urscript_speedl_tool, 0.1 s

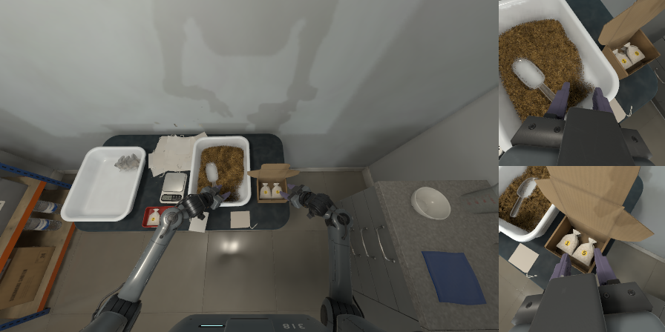R 183 796 223, -42 77 49, 76 0 65, 46. L -126 796 220, 41 77 50, 77 0 -63, 46. Base. Head 0 66. Camera 962, 0 91 41, 100 0 0

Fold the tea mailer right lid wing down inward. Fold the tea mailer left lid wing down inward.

speedl(in_tool([0.000, 0.000, 0.000, 0.00, 0.00, 0.00]), a=5) # right
rq_move(130) # right
speedl(in_tool([0.000, 0.000, 0.000, 0.00, 0.00, 0.00]), a=5) # left
rq_move(130) # left
set_base([-0.035, -0.201, -0.01])
set_head([0.00, 0.00])
